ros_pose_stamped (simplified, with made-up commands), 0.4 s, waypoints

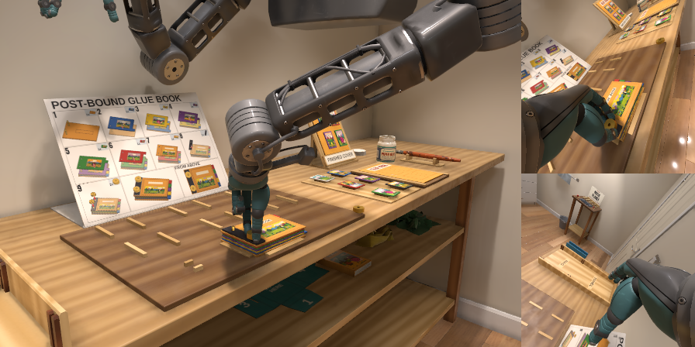R 506 -215 432, 0 0 -100, 100 0 0, 96, tips 15 -12 123, 21 106 124, 4 106 125, -13 107 122. L 382 109 50, 0 -1 -100, 63 77 -1, 16, tips 17 -32 124, 25 -62 125, 6 -63 125, -10 -43 56. Base. Camera 883 596 333, -71 -67 -24, -69 73 0
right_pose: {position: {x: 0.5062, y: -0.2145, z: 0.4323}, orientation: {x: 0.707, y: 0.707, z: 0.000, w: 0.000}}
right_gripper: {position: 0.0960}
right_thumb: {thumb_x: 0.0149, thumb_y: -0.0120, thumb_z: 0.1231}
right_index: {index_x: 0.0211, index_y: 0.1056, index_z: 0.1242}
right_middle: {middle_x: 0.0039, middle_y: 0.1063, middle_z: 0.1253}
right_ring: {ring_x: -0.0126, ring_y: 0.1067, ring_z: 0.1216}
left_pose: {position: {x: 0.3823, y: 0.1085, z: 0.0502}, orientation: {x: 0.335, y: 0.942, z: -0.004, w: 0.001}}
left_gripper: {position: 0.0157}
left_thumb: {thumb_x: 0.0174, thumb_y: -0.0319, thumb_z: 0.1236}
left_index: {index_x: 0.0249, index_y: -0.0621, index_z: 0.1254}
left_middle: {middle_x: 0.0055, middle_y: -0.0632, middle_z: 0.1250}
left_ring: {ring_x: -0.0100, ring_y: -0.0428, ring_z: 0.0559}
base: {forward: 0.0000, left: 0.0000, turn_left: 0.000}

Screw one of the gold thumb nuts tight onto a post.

right_pose: {position: {x: 0.5061, y: -0.2144, z: 0.4325}, orientation: {x: 0.707, y: 0.707, z: 0.000, w: 0.000}}
left_pose: {position: {x: 0.3815, y: 0.1084, z: 0.0504}, orientation: {x: 0.444, y: 0.896, z: -0.004, w: 0.001}}
left_gripper: {position: 0.0011}
left_thumb: {thumb_x: 0.0115, thumb_y: -0.0501, thumb_z: 0.1167}
left_index: {index_x: 0.0219, index_y: -0.0510, index_z: 0.1214}
left_middle: {middle_x: 0.0059, middle_y: -0.0548, middle_z: 0.1217}
left_ring: {ring_x: -0.0099, ring_y: -0.0429, ring_z: 0.0558}
base: {forward: -0.0004, left: 0.0000, turn_left: 0.000}
